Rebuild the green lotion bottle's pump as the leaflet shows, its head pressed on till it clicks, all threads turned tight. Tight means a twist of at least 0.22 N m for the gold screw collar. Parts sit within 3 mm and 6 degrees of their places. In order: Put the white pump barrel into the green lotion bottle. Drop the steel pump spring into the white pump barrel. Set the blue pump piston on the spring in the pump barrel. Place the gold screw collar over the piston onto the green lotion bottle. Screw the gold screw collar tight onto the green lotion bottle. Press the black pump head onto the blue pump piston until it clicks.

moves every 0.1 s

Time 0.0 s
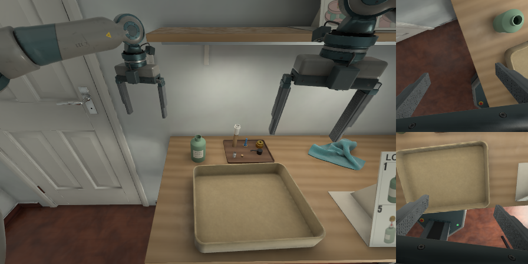C537 R563561327500600500598500479128e632507279 L453578380500600500598500479128e385522329 E512537

R500499499 L500499499
E490500
E465499
E434499
E411498
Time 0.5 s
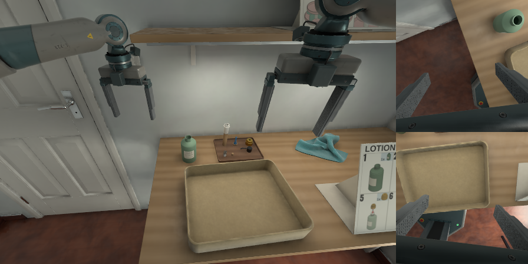C537 R556561331500600500599500485128e628508289 L442578377500600500599500486128e378522321 E506536

E409498
E430498
hold
hold
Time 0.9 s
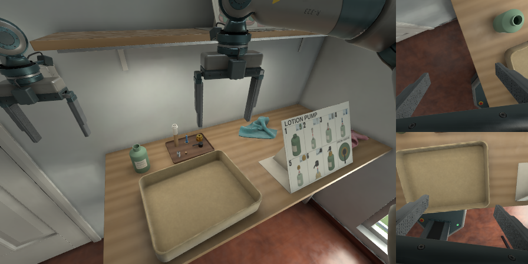C536 R518561345500600500598500520128e601507329 L396577349500600500598500520128e354522275 E487536

hold
hold
hold
hold
R500500500501500500495 L501500499501501499500
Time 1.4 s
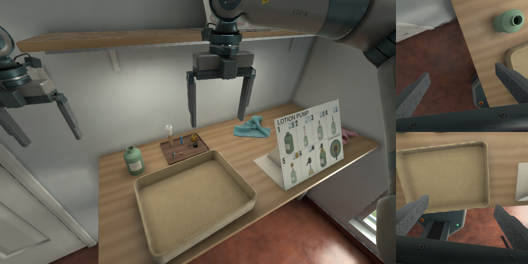C536 R514561345500600500597500523127e597507333 L391577345500600500597500524128e353522269 E486536

R495504508503500501500 L501505499506503495500
R487510518506500502490 L501512500511507489500
R477517533509500503500 L502519502517510485500
R467522545513500503489e476509515 L504524503521513483500
